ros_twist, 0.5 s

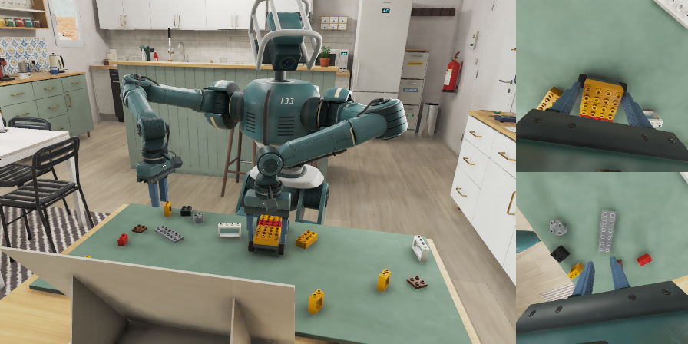R 487 -186 108, 0 0 -100, 100 3 0, 29. L 468 138 62, -1 -1 -100, 24 -97 0, 74. Base. Camera 1196 424 546, -86 -37 -36, -40 92 1

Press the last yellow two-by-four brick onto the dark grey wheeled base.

right_twist: {linear: {x: 0.000, y: 0.000, z: 0.000}, angular: {x: 0.00, y: 0.00, z: 0.00}}
right_gripper: {position: 0.029}
left_twist: {linear: {x: -0.017, y: 0.015, z: 0.070}, angular: {x: 0.00, y: 0.00, z: 0.16}}
left_gripper: {position: 0.074}
cmd_vel: {linear: {x: 0.000, y: 0.000}, angular: {z: 0.000}}
